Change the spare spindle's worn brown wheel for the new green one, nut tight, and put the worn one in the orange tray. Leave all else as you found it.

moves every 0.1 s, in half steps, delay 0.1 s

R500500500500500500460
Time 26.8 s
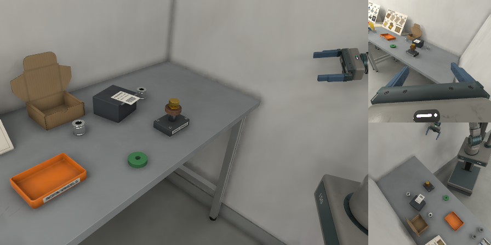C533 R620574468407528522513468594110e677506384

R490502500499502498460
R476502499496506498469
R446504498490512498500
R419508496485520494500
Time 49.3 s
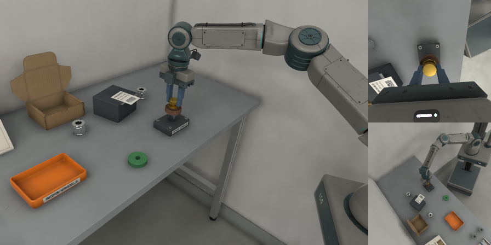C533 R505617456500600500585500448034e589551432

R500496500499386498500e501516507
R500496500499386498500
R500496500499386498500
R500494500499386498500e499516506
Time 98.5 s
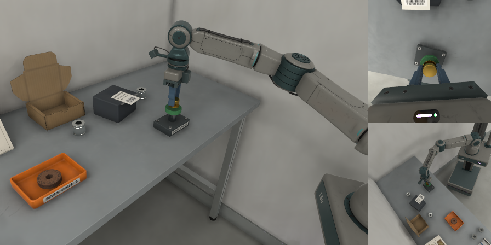C533 R504617457500600500531500595034e589571438

hold
hold
hold
hold
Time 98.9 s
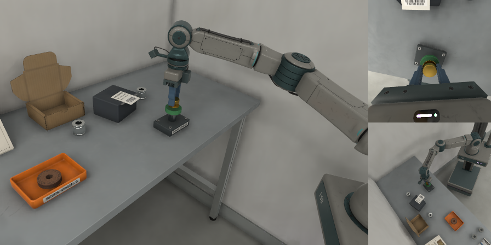C533 R504617457500600500531500595034e589571438

hold
R501500502502544499500
R501500502502590499500e502498499
R501500502502612499500
R501500502502612499500e500498500
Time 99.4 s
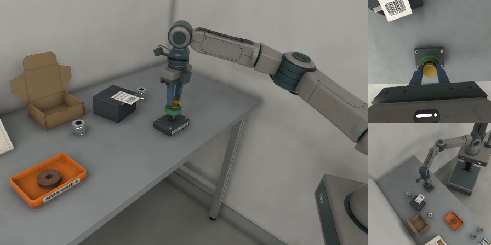C533 R505617457500600499565501576034e590571438

R501500502502612499500
R503500500503614497500e504496499
R503500500503614497500
R503500500503614497500e502496499
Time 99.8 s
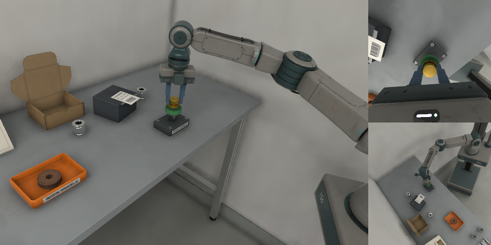C533 R505617457499600500600501507034e590570438

R503500500503614497500
R503500500502612496500e497498497
R502500499500612497500
R502500499502614499500
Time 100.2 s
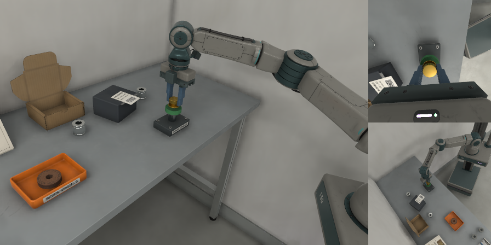C533 R505617457500600500575500434034e591569439

R502500499502614499500e499494498
R502500499502614499500
R500500497502612499500
R499500498502612499500e499492496
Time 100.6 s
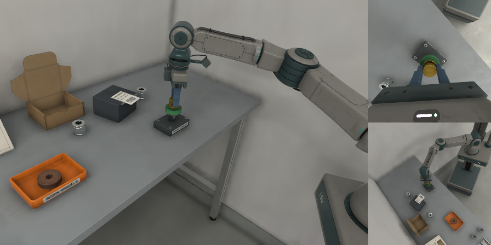C533 R505617456500600500505500400034e591568439

R499500498502614499500
R499500498502614499500e497496497
R499500498502614499500
R499500498503612497500e499494496
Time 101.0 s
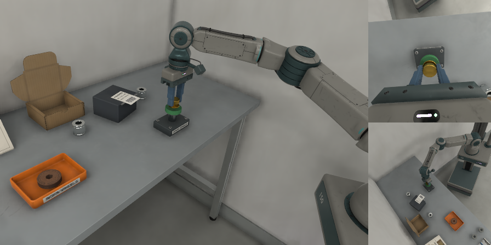C533 R505617456499600500432499427034e591566438

R497500500503612497500
R498500501503614497500
R498500501503614497500e498492494
R498500501503614497500
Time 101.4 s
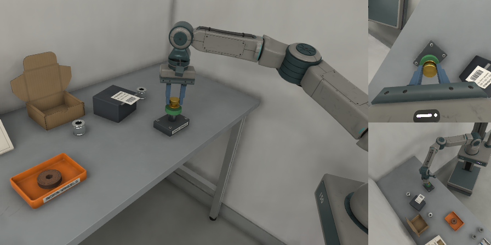C533 R505617456499600500401499487034e591564437

R498500501502614499500
R498500501502614499500e495490494
R498500501502612499500
R500500503502612499500e496494495
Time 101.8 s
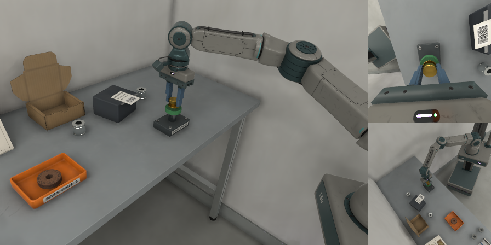C533 R505617456500600500428500570034e591562437

R500500503502614499500
R500502500502608499500
R499504496500576497500e487444472
R500502497500544497500e479416452
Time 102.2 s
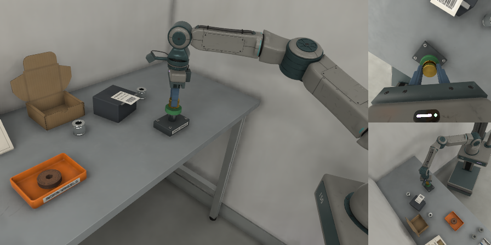C533 R504617456500600500496500600034e590560436

R500500500502526499500e474418446
R500502500500524497500e475440448
R501500502502522499500e472450450
R501500502502522499500e471458452
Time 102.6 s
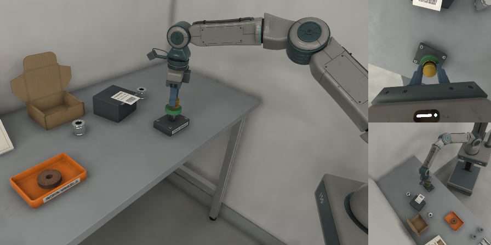C533 R504617456500600500517500599034e586545426

R501500502502522499500e469466453
R501500502502522499500e469472453
R500500500502522499500e468478454
R500498500502522499500e470484457
